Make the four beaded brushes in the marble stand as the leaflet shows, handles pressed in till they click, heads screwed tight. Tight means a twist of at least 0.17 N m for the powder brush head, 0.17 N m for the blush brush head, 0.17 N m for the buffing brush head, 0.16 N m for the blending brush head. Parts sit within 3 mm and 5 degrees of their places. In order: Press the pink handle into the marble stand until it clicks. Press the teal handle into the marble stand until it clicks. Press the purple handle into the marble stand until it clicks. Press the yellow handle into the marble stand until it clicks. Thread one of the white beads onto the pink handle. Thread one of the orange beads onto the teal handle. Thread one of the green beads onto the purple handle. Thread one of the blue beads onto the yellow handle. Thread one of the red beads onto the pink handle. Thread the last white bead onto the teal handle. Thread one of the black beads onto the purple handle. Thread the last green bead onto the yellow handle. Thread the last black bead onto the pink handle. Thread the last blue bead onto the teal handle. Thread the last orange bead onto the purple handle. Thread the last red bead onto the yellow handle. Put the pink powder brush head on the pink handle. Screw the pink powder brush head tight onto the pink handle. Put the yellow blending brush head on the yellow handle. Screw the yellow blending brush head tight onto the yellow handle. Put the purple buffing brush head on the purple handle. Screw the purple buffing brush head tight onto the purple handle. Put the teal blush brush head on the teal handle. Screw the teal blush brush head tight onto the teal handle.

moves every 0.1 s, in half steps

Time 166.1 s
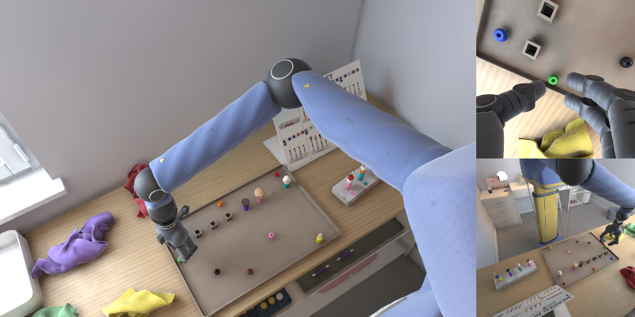C552 R438795388501600500581499442024t500476677i515523679m485523678e525660428

R490508493e491514491
hold
hold
hold
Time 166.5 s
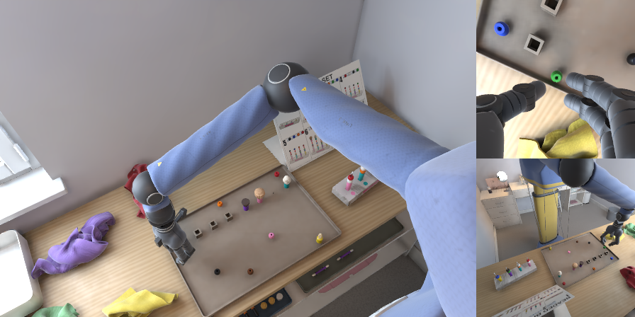C552 R436796387500600500581500442024t500476677i515523679m485523678e524661427

hold
hold
R501498498
hold
R501498498
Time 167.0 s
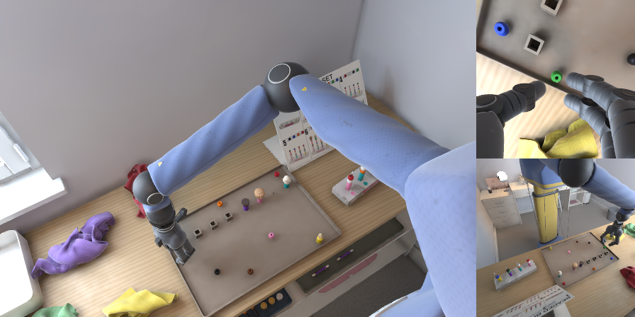C552 R436796387500600500581500442024t500476677i515523679m485523678e525661427

hold
hold
R503518495t500503499i500497499m500498499
R503536493t500505498i500495498m500497499
R503538495t500502499i500498499m500499500
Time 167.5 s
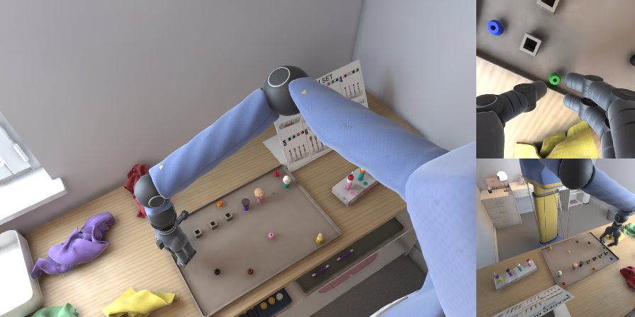C552 R437801387500600500581500442020t500478676i515520678m485521677e524664426

R501530498t500499501i500501501
R502526496i500502501
R502520496
R503510495
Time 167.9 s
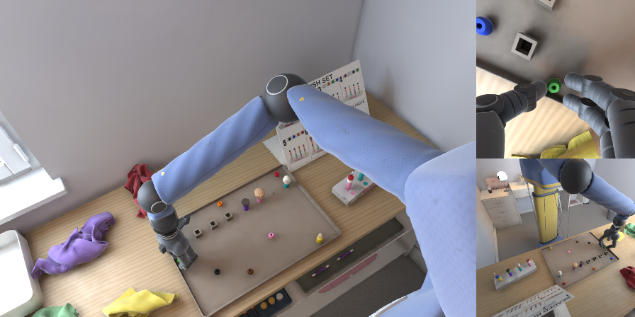C552 R437807387500600500581500442021t500478677i515521678m485521678e524668425

R507502490
R510498489
R509498491
R502500496
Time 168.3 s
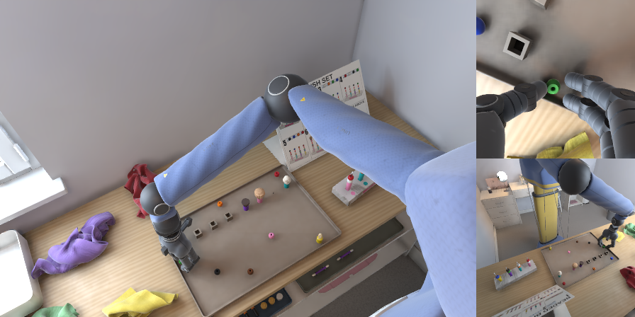C552 R439808385500600500581500442021t500477677i515521678m485521678e525669425

R497502501
R496506500504500502500
R498508499505500504500
R499504497505500504500
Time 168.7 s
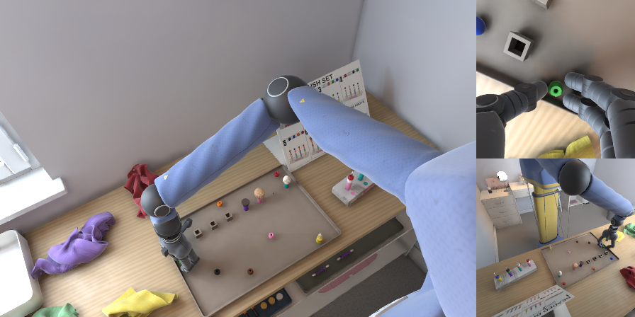C552 R438809386498600501581502442021t500478677i515521678m485521678e525669425

Rt500504500i500496500m500497500
Rt500505500m500496500
Rt500505500i500496500m500496500
R501500498t500505500i500496501m500496501
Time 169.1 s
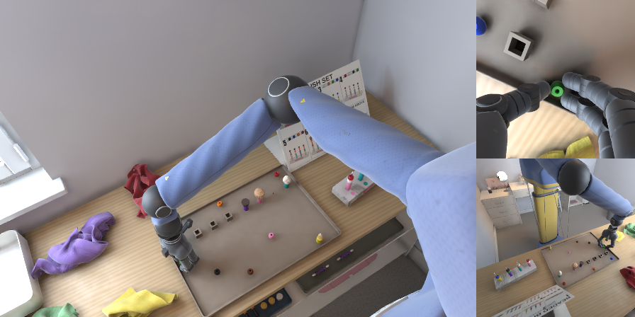C552 R438809386498600502581503442013t500482677i515517678m485518678e525669425

Rt500505500i500496501m500496501
Rt500505500i500496500m500495500
Rt500501499i500499499m500499499
Rt500504498i500497499m500497499
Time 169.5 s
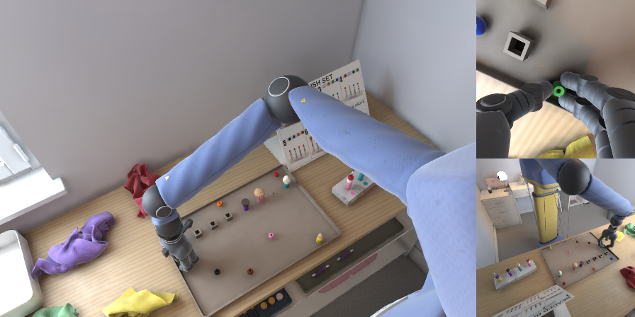C552 R438809386497600502581503442008t500485677i515515678m485515678e525669425

R500498500t500505497i500496498m500496498
R501478498i500496499
R499454497
R499444497m500497499
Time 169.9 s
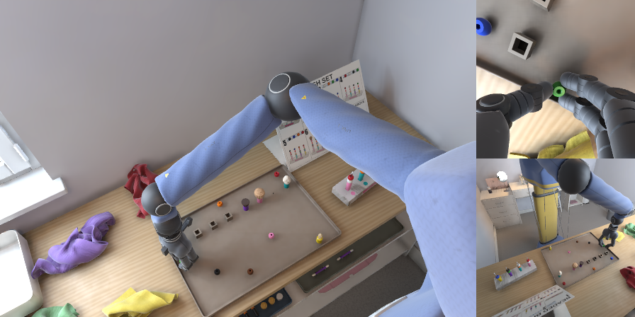C552 R438805386497600502581504442007t500485676i515515678m485515678e526667426

R501452498
R501472498
hold
hold
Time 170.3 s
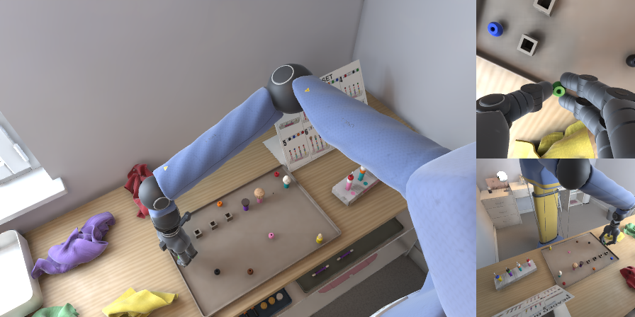C552 R439798386497600503581504442007t500485676i515515678m485515678e526663428

R524492510500502500500e522492515
R555486524500504500500e549486533
R578482540500508500500e574486545
R590484544498508499500e582484546
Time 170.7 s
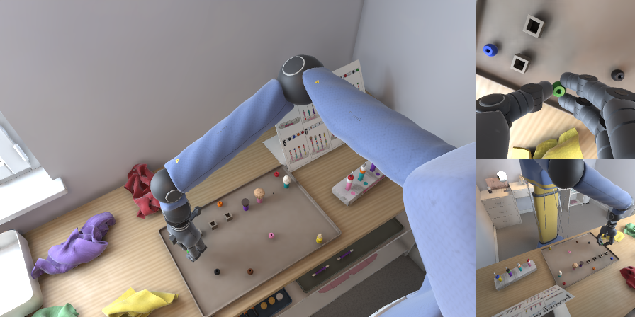C552 R446797390497600503580504440007t500485676i515515678m485515678e536660434

R595482546498508499500
R594482545500510500500
R591480546500510500500
R592482545499510497500
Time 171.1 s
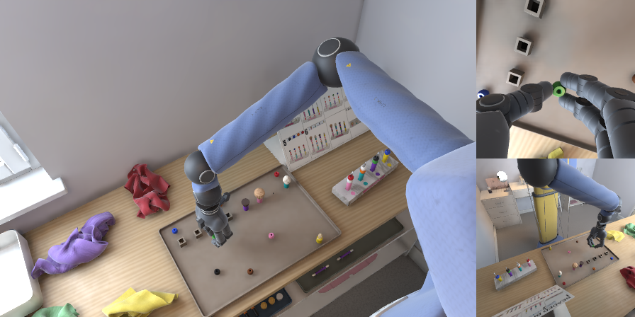C552 R469793402496600503575504434007t500485676i515515678m485515678e557656444

R594482545499510497500e597484529
R591482546501508498500e599482526
R593480547501508498500e600480522
R594482545500510500500e600478518
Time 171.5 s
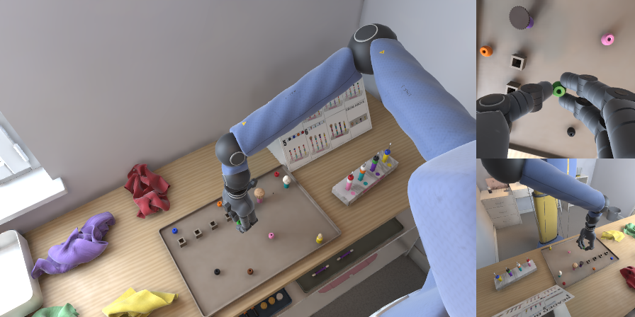C552 R490789412497600503570504429007t500485676i515515678m485515678e579652449

R594482545500510500500e605482513
R593480547499508497500e605486509
R594480548499508497500e611484505
R594482545500510500500e607484499
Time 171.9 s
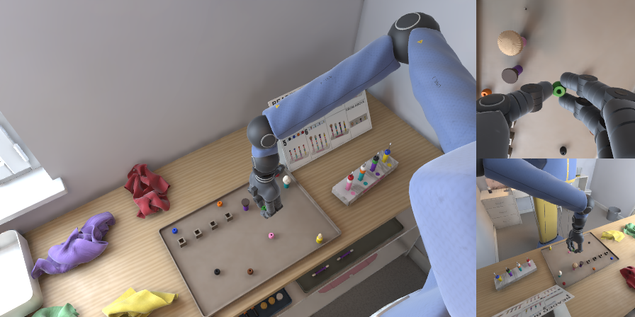C552 R508786422497600503566504425007t500485676i515515678m485515678e603648452

R594480545500510500500
R594480545501510498500
R593480547501510498500
R593482547501508498500e604484482
